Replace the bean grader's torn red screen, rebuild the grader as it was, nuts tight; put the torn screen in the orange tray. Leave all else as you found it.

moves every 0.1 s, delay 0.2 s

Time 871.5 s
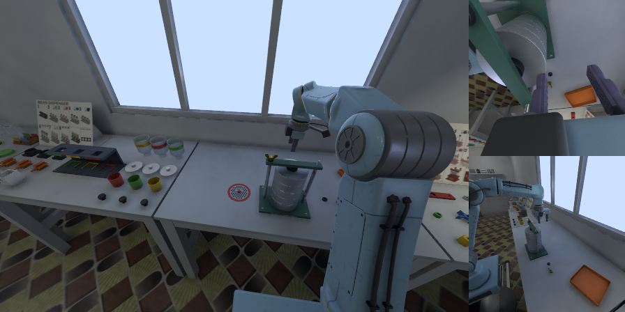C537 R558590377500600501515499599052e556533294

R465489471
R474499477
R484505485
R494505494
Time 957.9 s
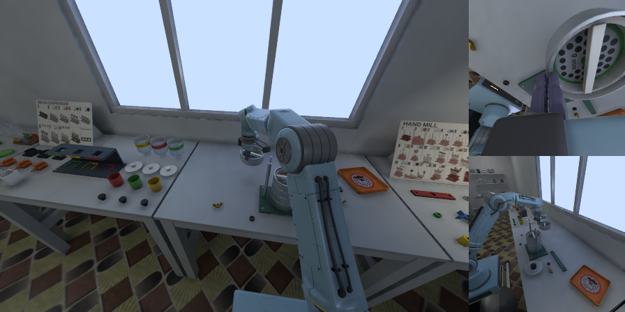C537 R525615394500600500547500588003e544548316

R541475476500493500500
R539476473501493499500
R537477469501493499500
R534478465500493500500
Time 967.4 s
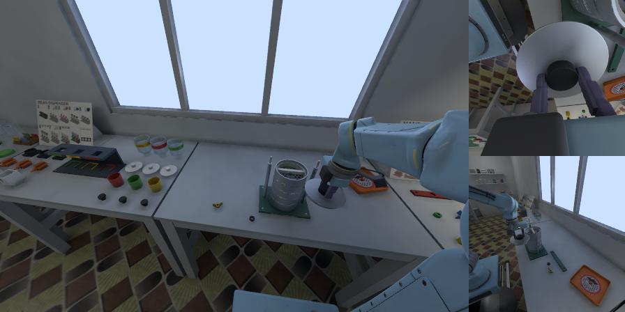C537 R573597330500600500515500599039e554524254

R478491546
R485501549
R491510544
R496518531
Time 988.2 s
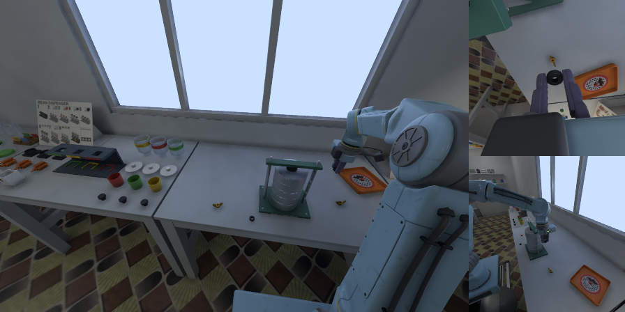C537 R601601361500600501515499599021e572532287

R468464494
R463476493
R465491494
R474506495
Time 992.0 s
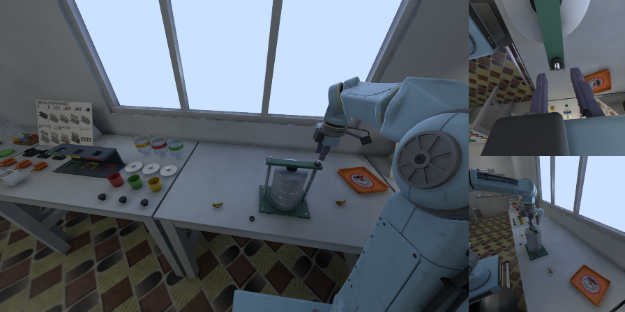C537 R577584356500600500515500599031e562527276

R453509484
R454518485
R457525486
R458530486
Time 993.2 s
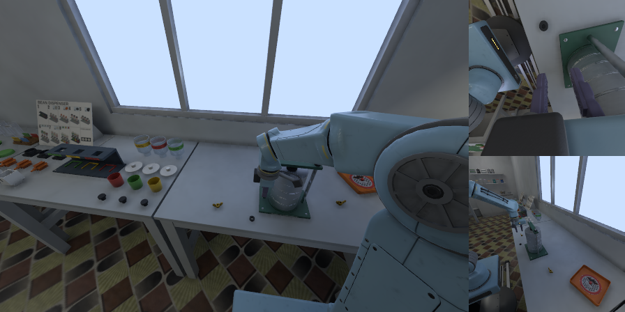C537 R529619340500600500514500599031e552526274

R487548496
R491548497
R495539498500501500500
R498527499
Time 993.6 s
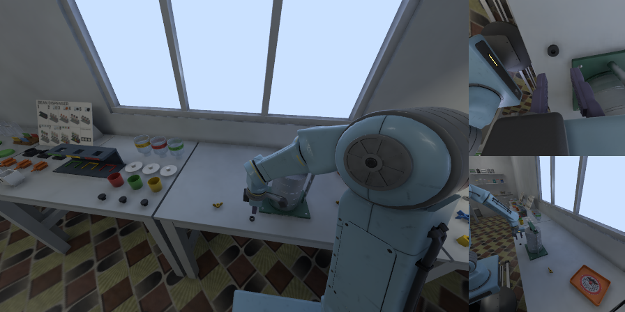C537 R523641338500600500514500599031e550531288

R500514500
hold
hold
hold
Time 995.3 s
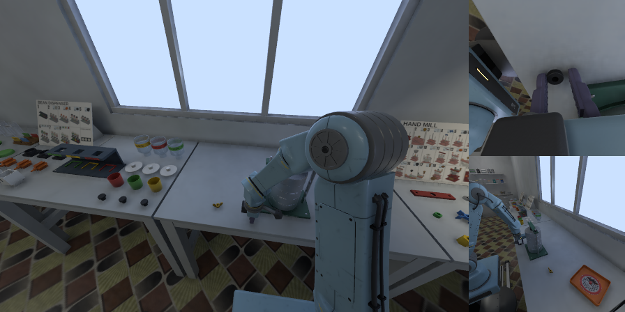C537 R523653339500600500515500599022e547536298

hold
hold
R500497500
R500491500
R500481500
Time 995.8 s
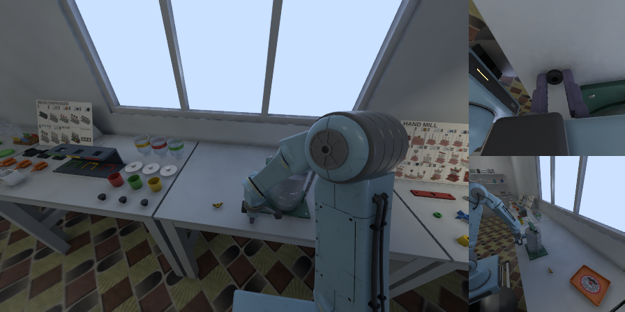C537 R523653339500600500515500599021e548535298

R500470500
R500460501
R501451502
R502448503500499500500
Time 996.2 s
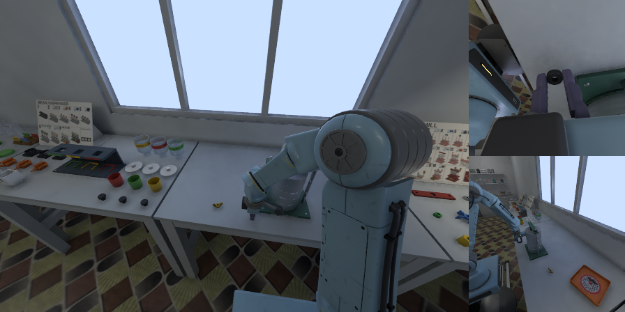C537 R523643339500600500515500599021e550531289

R503449505
R504448508
R505449509
R507449512
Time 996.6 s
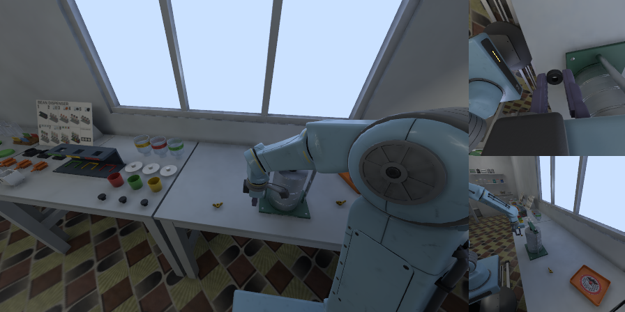C537 R524620341500600500515500599021e551527275

R509451515
R512454519
R516457524
R519464530
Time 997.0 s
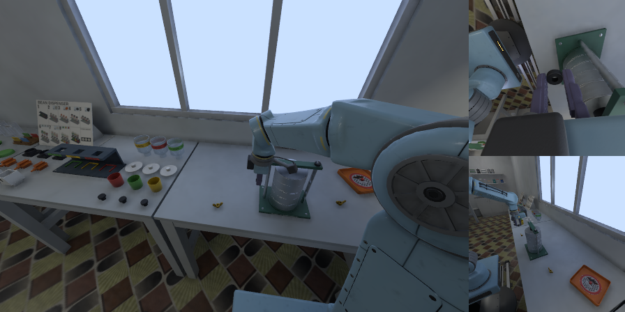C537 R527598346500600500515500599021e552526271

R522476535
R520493532
R516508525500499500500
R508514514
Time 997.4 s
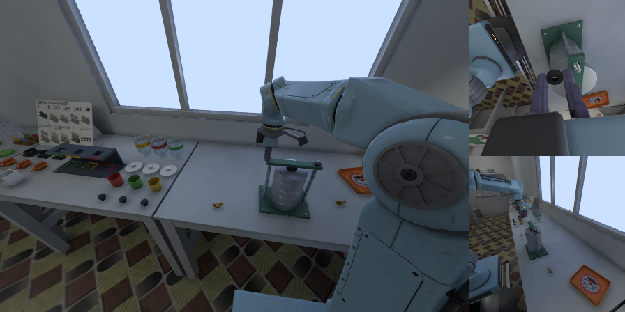C537 R536584359500600500515500599021e554528281

R503512505
R501507501
hold
R500501500
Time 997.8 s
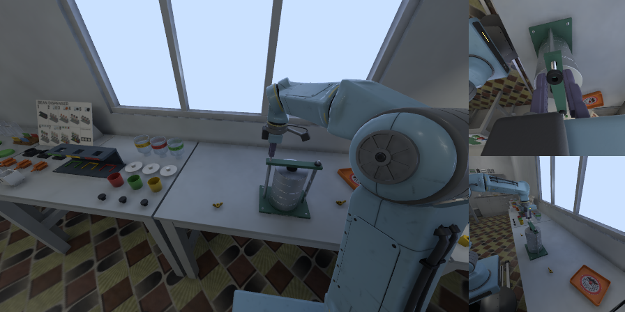C537 R539589364500600500514500599021e555529285

hold
hold
R500501500
R500503500
R500505500
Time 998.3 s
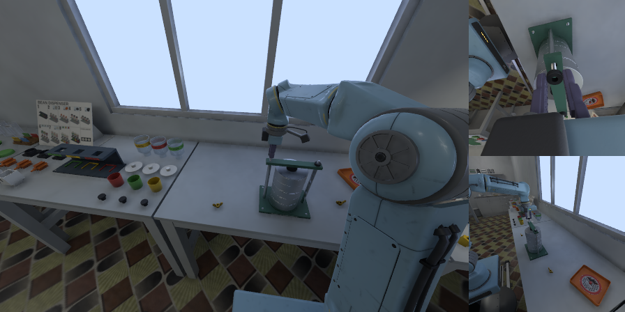C537 R539590364500600500514500599021e555529285

R500506500
R500505500
R500505500
R500505500
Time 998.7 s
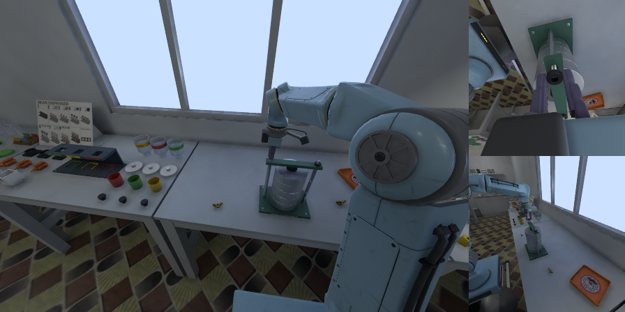C537 R539592364500600500514500599021e555529285

R500505500
R500505500
R500505500
R500505500
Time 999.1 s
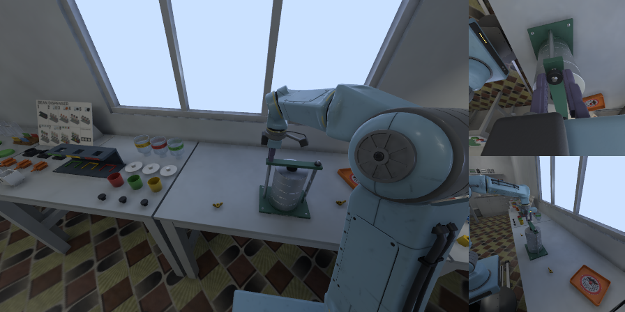C537 R539594364500600500514500599021e555530285

R500505500
R500504500
hold
hold
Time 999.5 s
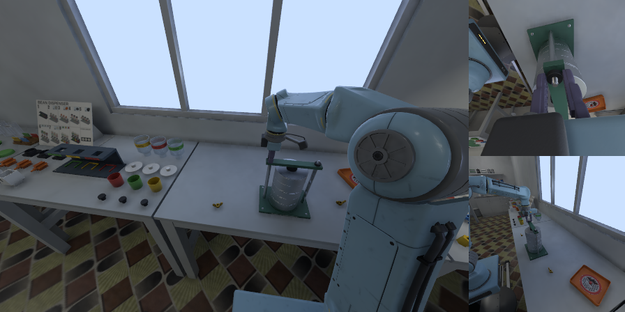C537 R539596364500600500514500599021e555530286

R500501500500501500510
hold
hold
hold
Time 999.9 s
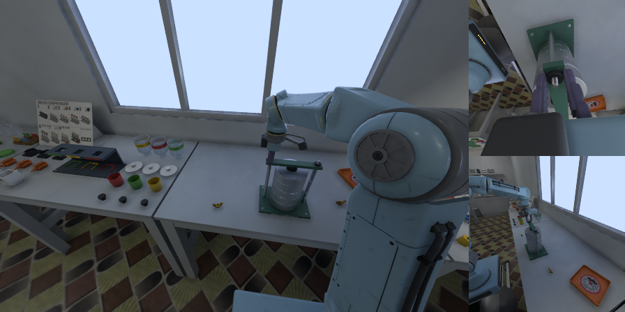C537 R539596364500600500515500599031e555530286

R500498499
R500493498
R500486498
R500480499
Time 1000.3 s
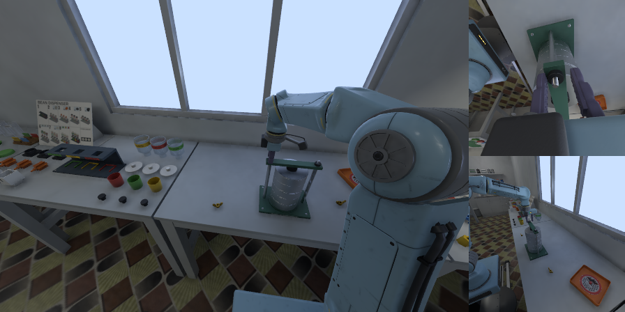C537 R539595364500600500515500599031e555529285

R496478499500499500500
R489479498
R477487496499499500500
R464500493499499500500
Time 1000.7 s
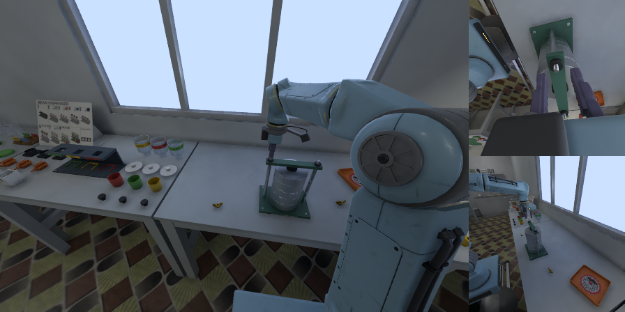C537 R537586363500600500514500599031e555529283

R456513492500498500500
R455522492
R457528492500499500500
R459532492500499500500
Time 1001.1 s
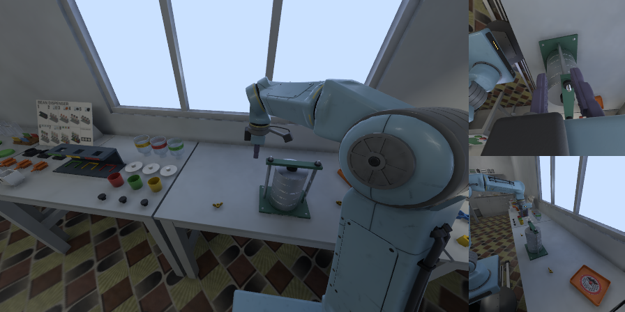C537 R520590360500600500512500599031e550530285

R462535492
R465537494500499500500
R468539494
R470542494500499500500
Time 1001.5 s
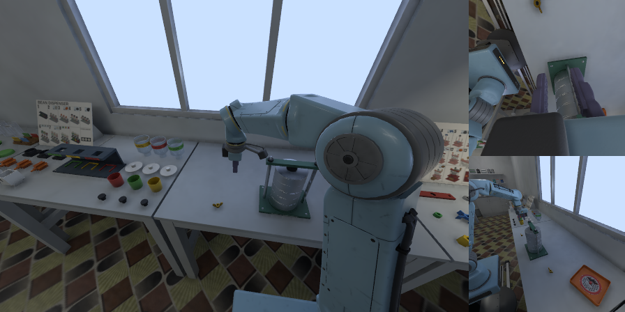C537 R503605357500600500510500599031e545532291

R473544495
R477546496500499501500
R482548497
R487548497501499500500
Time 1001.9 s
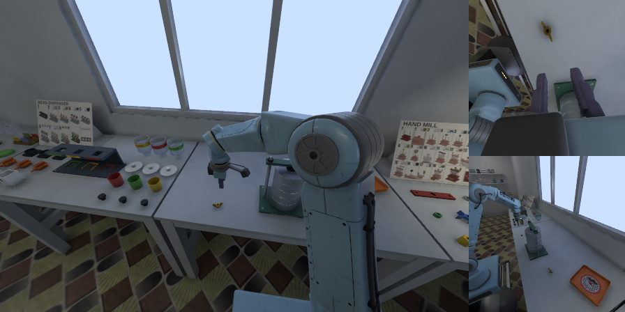C537 R491624355500600500509500600031e539537300

R491544498500498500500
R496532499
R499520500
hold
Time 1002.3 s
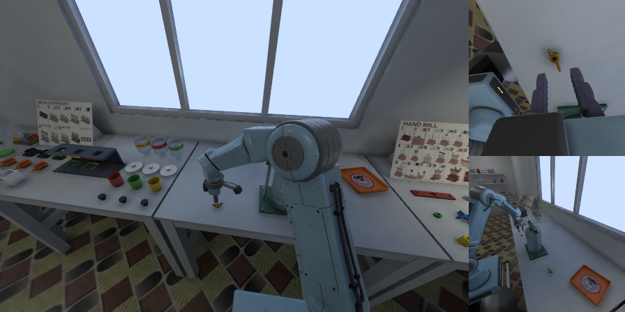C537 R486642354500600499507501600031e534543308

R500501500
hold
hold
R500509500
R500518501
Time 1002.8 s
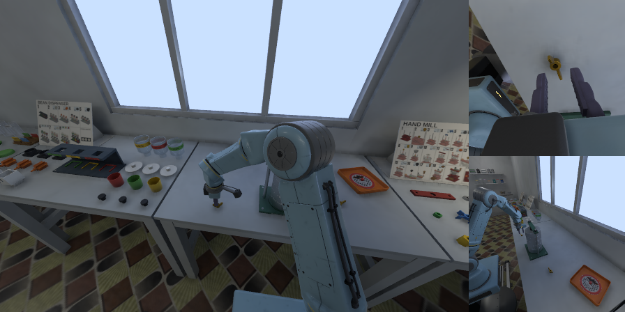C537 R486645354500600500507500600031e533544309

R500520503
R501516504
R501509503
hold
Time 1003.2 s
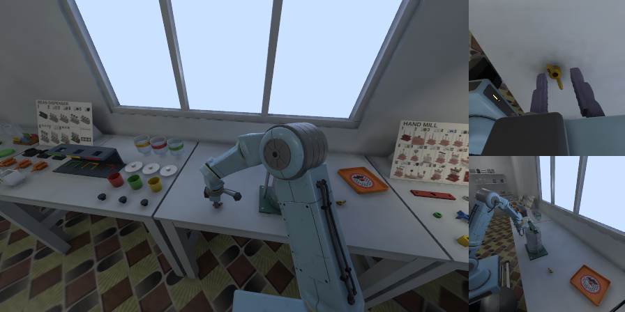C537 R486651355500600499507501600031e532548313

hold
R500500500501500500469
hold
hold
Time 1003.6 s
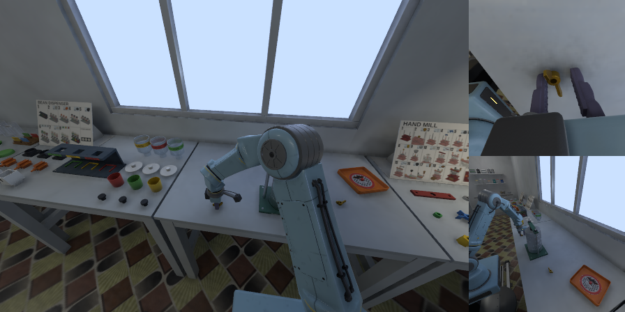C537 R487653355500600500507500600031e531548313

hold
hold
hold
R500499500
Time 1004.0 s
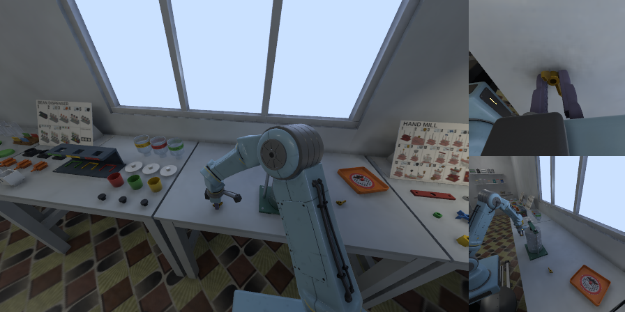C537 R487653355500600500507500600016e531548313

R500494500
R500486500
R502474500
R503463500
R507454501499501500500
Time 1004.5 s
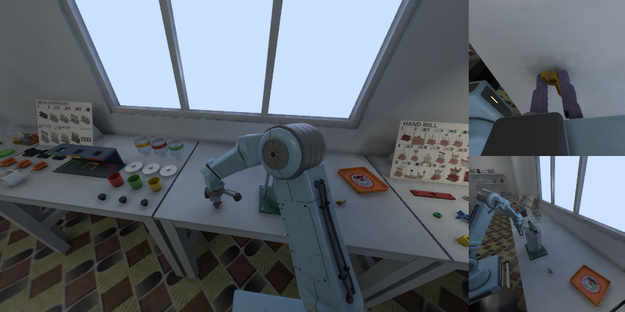C537 R487649355500600500507500600016e533545310

R511450502
R516450503500501500500
R519451504500501500500
R523453504500501500500
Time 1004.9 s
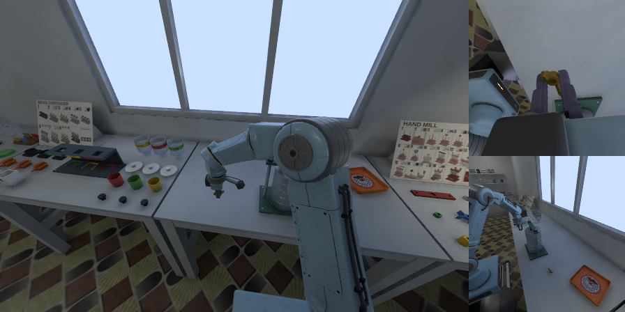C537 R492626356500600500508500600016e539538301

R527456505
R530458506500501500500
R533459507
R536461507499502500500
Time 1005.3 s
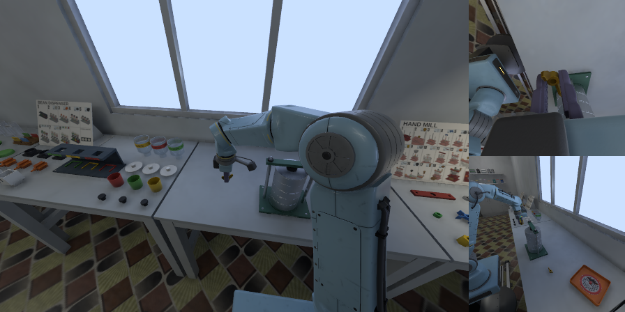C537 R501608358500600501509499600016e545532292

R539463507
R541468508500501499500
R543472509
R544479509500501500500
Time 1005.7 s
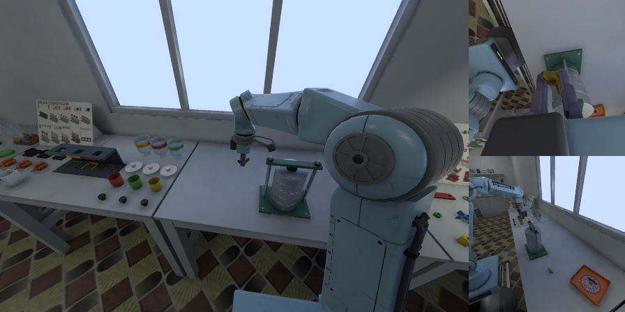C537 R520590361500600500512500599016e551530286

R542489509
R531502506500501500500
R519513503500502500500
R508514501
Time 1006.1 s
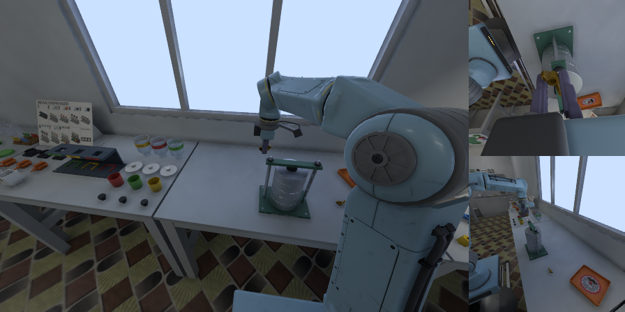C537 R536584364500600500513500599016e555529285

R502509501
hold
R500501500
hold
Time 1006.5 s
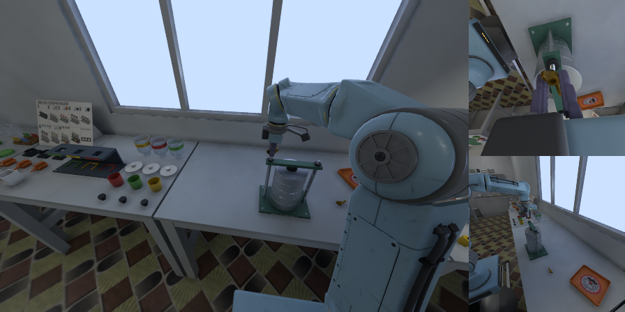C537 R539589365500600500515500599016e556530285

hold
hold
R499502500
R499505500
R499506500
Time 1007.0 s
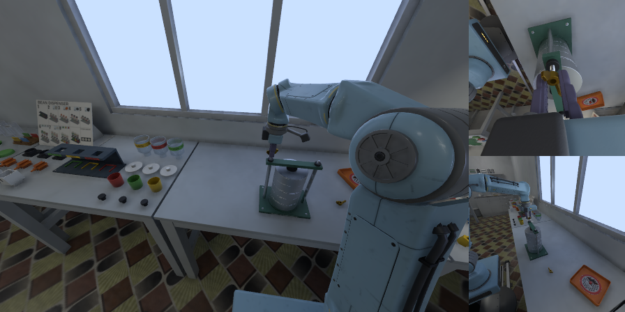C537 R539589365500600500515500599016e556530285

R500505500
R500505500
R500505500
R500503500
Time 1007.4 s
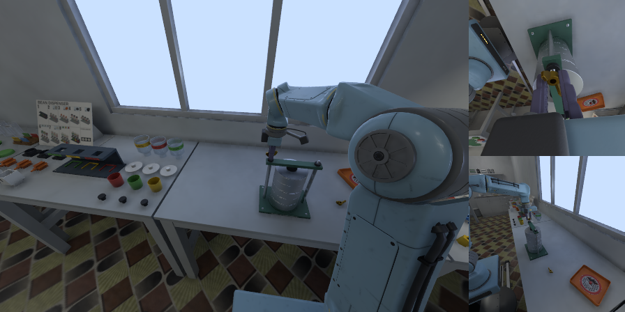C537 R539592365500600500514500599016e556530286

R500501500
hold
hold
R500501500500500500536
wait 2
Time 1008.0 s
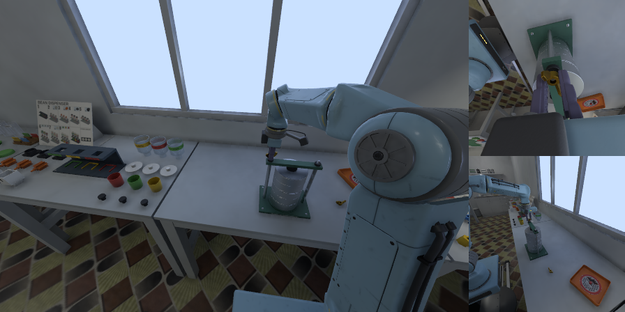C537 R539592365500600500514500599016e556530286

hold
hold
hold
R500497499
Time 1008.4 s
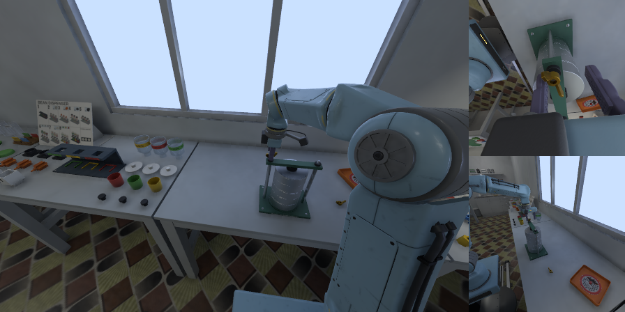C537 R539593365500600500514500599052e556530286

R500491496
R494490498
R483494505
R483499515
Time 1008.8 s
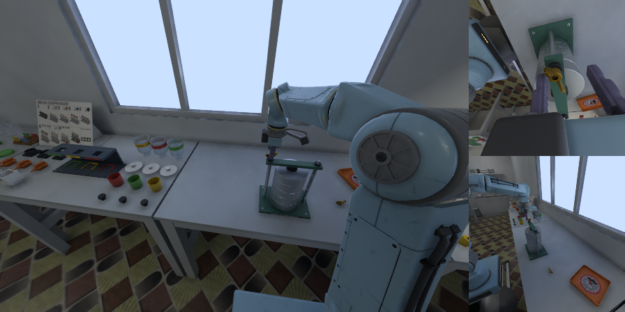C537 R538590364500600500515500599052e555529285

R493500524
R509501525
R521501519
R527500505
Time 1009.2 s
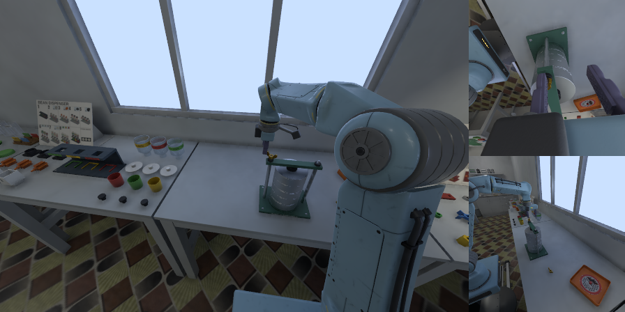C537 R535590372500600500515500599052e555533293

R526500491
R518500479
R505500472
R490500474
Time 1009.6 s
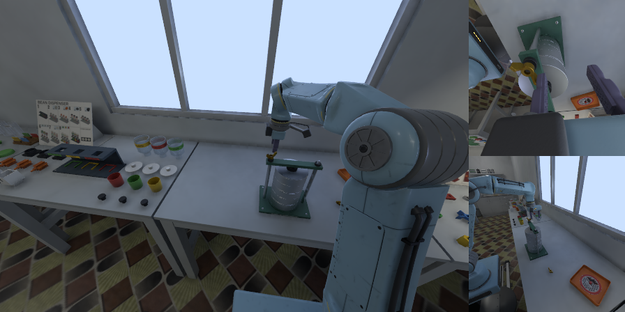C537 R545590370500600500515500599052e557531289

R477500482
R472500497
R473500511
R483500522
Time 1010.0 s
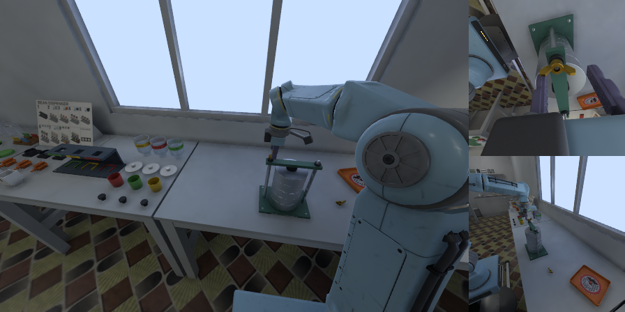C537 R538590363500600500515500599052e555529284

R498501528
R513501525
R524501516
R528500501
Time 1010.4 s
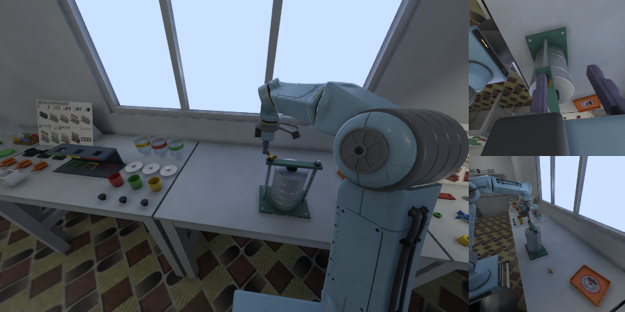C537 R536590373500600500514500599052e555533293

R525500487
R514500476
R500500472
R486500476
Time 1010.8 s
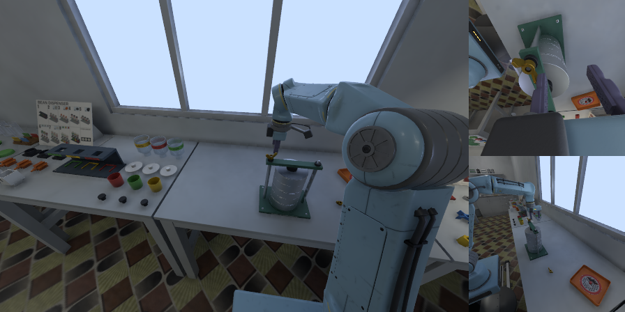C537 R545590369500600500515500599052e558531288

R475500486
R471500501
R475500515
R487501524
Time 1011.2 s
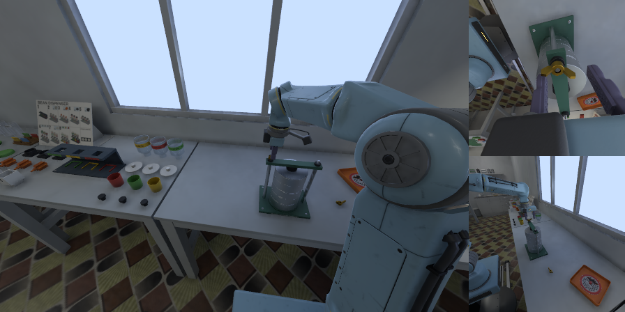C537 R537590363500600500515500599052e555529284

R502501528
R516500523
R526500513
R528500497
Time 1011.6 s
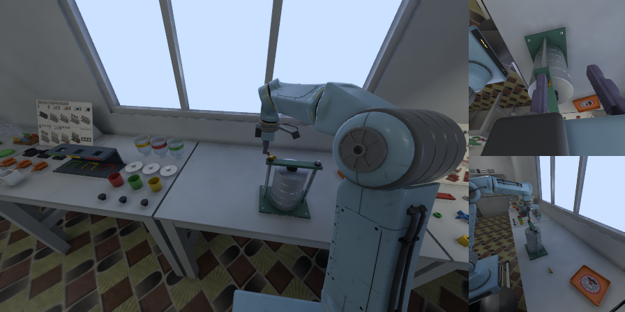C537 R536590373500600500514500599052e556533294

R523500483
R511500474
R496500472
R482500479
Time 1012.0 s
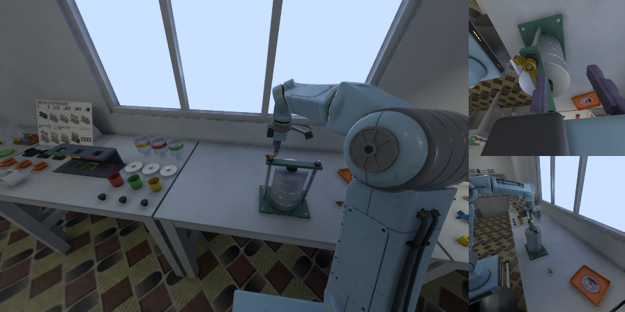C537 R545590368500600500515500599052e558530288

R473500490
R472500504
R479500518
R491501526
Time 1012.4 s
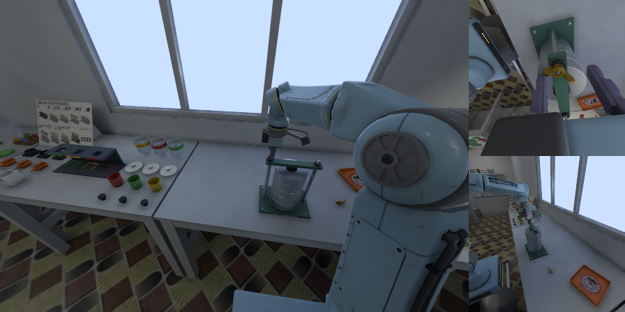C537 R536590363500600500515500599052e555529285

R506501528
R519501520
R528501509
R527500493
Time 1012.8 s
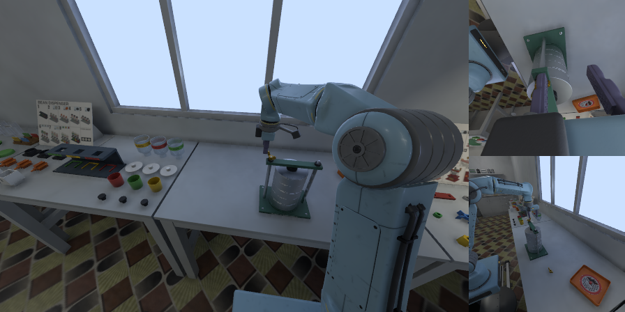C537 R537590373500600500514500599052e556533294

R521499480
R507500473
R491500473
R480500482
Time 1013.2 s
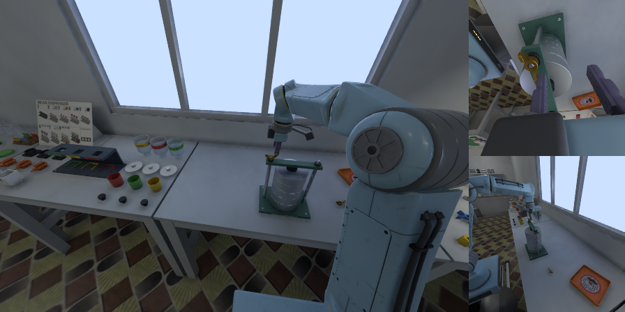C537 R545591367500600500515500599052e558530287

R475500497
R478501508
R485501510
R492500509
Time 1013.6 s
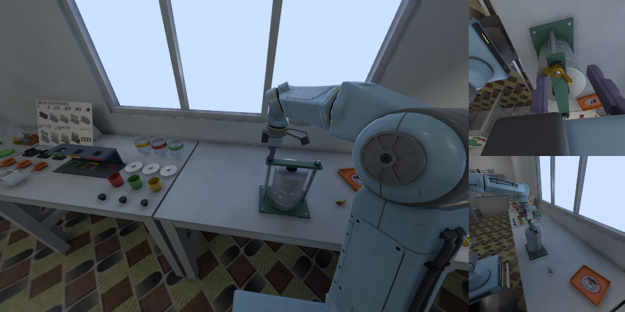C537 R537591364500600500515500599052e555530285

R495500508
R497500509
R498500509
R499500508
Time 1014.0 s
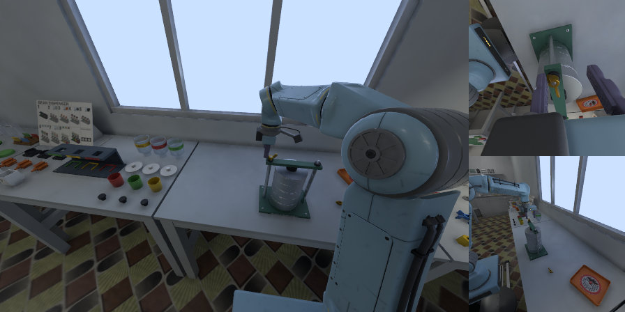C537 R534591366500600499515501599052e555531289

hold
hold
R502499500
R504497495
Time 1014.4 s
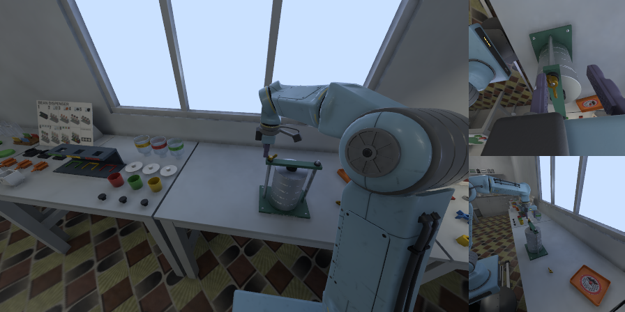C537 R534591367500600499515501599052e555531290

R504489494
R503482497501500500478
R510478502
R520476505
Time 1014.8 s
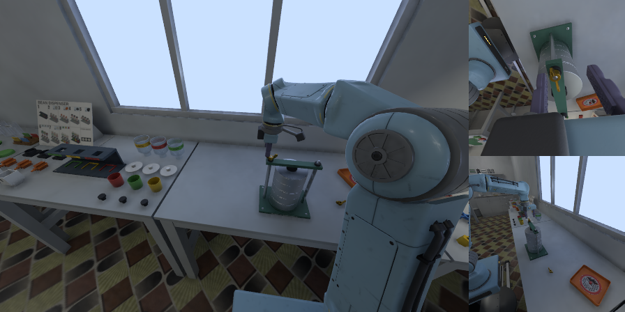C537 R536586365500600500514500599049e555530285

R535485509
R548496511
R554506509
R554512506
